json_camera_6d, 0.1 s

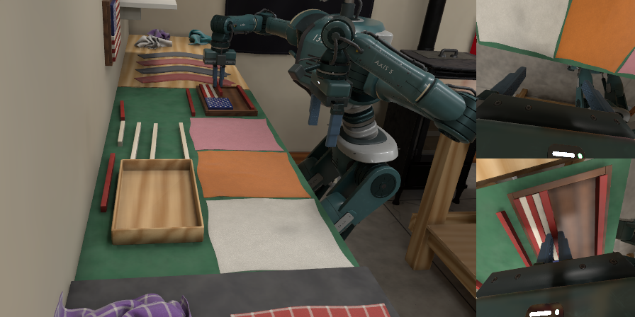R -74 -274 1678, -8 90 43, 98 -2 21, 11. L 183 -62 1008, -8 90 43, -16 -44 88, 110. Base. Camera 535, 8 -90 -43
{"right": {"position": [-0.074, -0.274, 1.678], "rotation": [-0.197, -0.439, 0.876, 0.977, -0.016, 0.211], "gripper": 0.011}, "left": {"position": [0.183, -0.062, 1.008], "rotation": [-0.983, 0.000, -0.183, -0.165, -0.439, 0.883], "gripper": 0.110}, "base": [0.000, 0.000, 0.000]}

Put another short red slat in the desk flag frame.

{"right": {"position": [-0.074, -0.272, 1.679], "rotation": [-0.197, -0.439, 0.877, 0.977, -0.016, 0.212], "gripper": 0.009}, "left": {"position": [0.183, -0.062, 1.007], "rotation": [-0.983, 0.000, -0.183, -0.165, -0.439, 0.883], "gripper": 0.110}, "base": [0.000, 0.000, 0.000]}
